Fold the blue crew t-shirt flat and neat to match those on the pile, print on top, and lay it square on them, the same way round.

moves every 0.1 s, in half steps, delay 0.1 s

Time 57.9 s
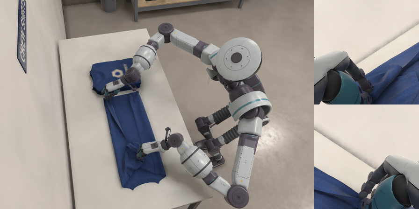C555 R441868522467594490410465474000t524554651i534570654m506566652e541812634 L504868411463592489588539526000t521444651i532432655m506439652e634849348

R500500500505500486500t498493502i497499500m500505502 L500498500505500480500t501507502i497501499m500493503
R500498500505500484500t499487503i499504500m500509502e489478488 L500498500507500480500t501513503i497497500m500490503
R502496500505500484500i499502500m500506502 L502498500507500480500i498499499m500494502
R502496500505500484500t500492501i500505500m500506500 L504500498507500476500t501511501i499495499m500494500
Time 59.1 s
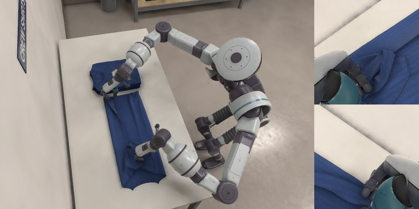C555 R445869523500600500404500472025t521535654i530581655m506581655e535803626 L509870412514599504595485528025t522465653i530419655m506419654e617842351

R524498507e509492512 L528498509500500498500
R522500507e509492512 L524500507
R520500507500500498500 L524500505502500496500
R520502507 L526502507
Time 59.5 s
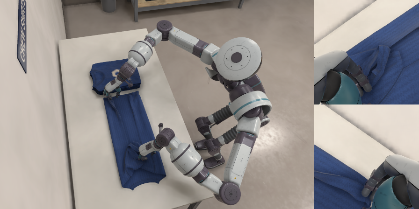C555 R450869524501600501404502472026t521535654i530581655m506581655e537802629 L515870414515599504595484528026t522465653i530419655m506419654e620842350

R520500507502500496500 L526500507
R522502507 L526500509500500498500
R522500507 L526500507500500496500
R520500507500500498500 L526500507502500496500
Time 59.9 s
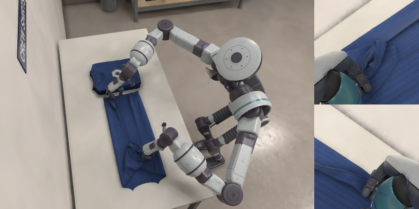C555 R455869526503600501404504472026t521535654i530581655m506581655e538802631 L521870415516599505594483528026t522465653i530419655m506419654e623842349

R522500507500500496500 L526500507
R522502507 L526500507500500498500e514492491
R522502507502500496500 L526500507500500496500
R520500507 L524500507
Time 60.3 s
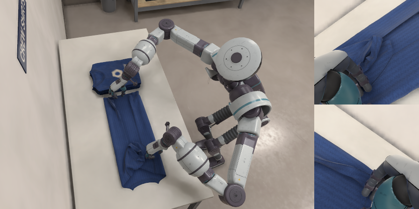C555 R459869527505600501404505472026t521535654i530581655m506581655e540803634 L526870416518598505594481528026t522465653i530419655m506419654e625841348

R520496507 L526498507502500498500
R522484507500500502500 L528484507
R524466507498500506500 L528468509500500502500
R524456507496500508500e521482523 L529458511498500504500
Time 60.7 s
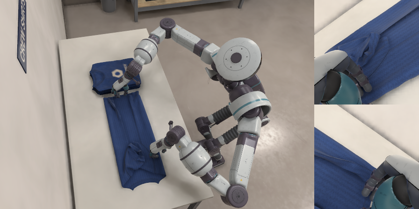C555 R464867528505600502404505472026t521535654i530581655m506581655e543802636 L532868418519598506594480528026t522465653i530419655m506419654e628840346

R524460507496500508500 L528460509498500504500
R516476503 L518476505
hold
L498500500
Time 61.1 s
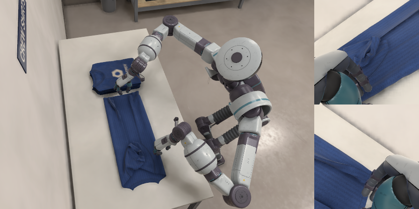C555 R468860530500600500404500472026t521535654i530581655m506581655e547800640 L537861419516599505594483528026t522465653i530419655m506419654e630837345

hold
hold
hold
R500496500
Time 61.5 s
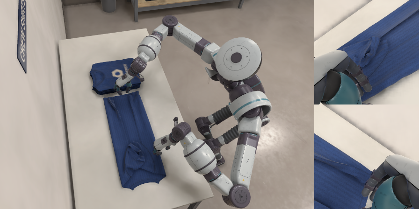C555 R468861529500600500404500472026t521535654i530581655m506581655e546800640 L537861419517598505594483528026t522465653i530419655m506419654e630837345

R500496500 L500500500
hold
hold
R492500496502500498500t500501500i500499500m500499500 L484498495t500499500i500501500m500501500
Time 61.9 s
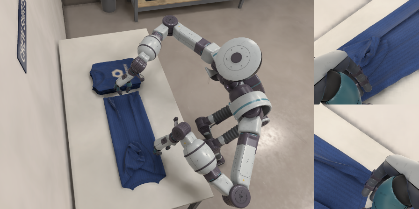C555 R468860529500600500404500472026t521535654i530581655m506581655e547800640 L537861419517598505594483528026t522465653i530419655m506419654e630837345

R480500491502500496500t500502500m500498500 L464496490t500498500i500502500
R467500483502500492500i500498500 L447498484500500498500t500497499i500502499
R461502482504500490500t500502500 L439500481t500492499i500505499m500502500
R459500482504500490500i500498500m500499500 L433500479502500498500t500501500i499500500m500499500e459498514
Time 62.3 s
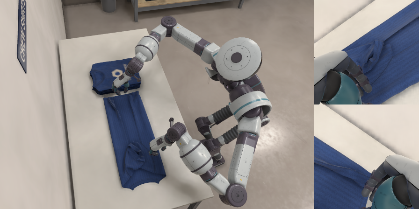C555 R463860527505600501404505472023t521537654i530579655m506579655e543799637 L529860417518598505594482528022t522463653i530421654m506420654e626838347

R459500482504500490500t500502500m500498500 L429498479502500498500t500495499i500503499m500502499e457496514
R457500480504500490500t500503499m500499500 L427496477500500498500t500501500i500500501m500501500
R455502478504500490500t501507498i500496499m500498499 L423500477t500498500i500501500m500501500
R453512478504500490500t500501500i500499500m500499500e466494447 L419508474500500500500t501489497i500507498m500503499
